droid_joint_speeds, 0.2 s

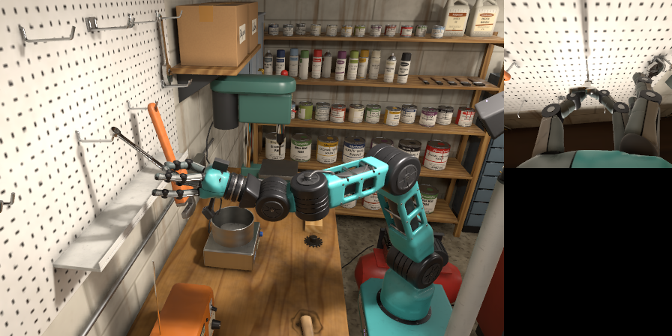R joints -36 22 80 34 -27 -87, 640 255 564, 96 7 29, -6 100 -6, 0, tips 0 -9 121, 19 65 122, 0 6 122, -19 66 122. Camera 374 890 892, 13 -89 -44, -99 -14 0

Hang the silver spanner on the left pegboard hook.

[0.03, 0.09, 0.07, 0.02, -0.24, 0.06, 1.00, 0.000, 0.000, 0.000, 0.000, 0.000, 0.000, 0.000, 0.000, 0.000, 0.000, 0.000, 0.000]
